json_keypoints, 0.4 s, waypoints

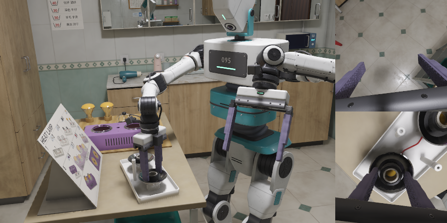R 541 8 63, 0 0 -100, -96 -26 0, 63. L 490 403 269, 47 18 -86, 35 -94 0, 128. Base. Camera 1114 874 625, -57 -76 -30, -79 61 -4
{"right": {"points": [541.3, 8.1, 183.2, 581.1, 18.7, 63.1, 501.4, -3.1, 63.2]}, "left": {"points": [433.5, 381.3, 372.7, 516.4, 333.4, 269.3, 464.5, 472.0, 269.4]}, "base": [0.0, 0.0, 0.000]}

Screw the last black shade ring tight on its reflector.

{"right": {"points": [541.2, 8.2, 183.6, 558.1, 45.7, 63.5, 524.7, -29.9, 63.7]}}
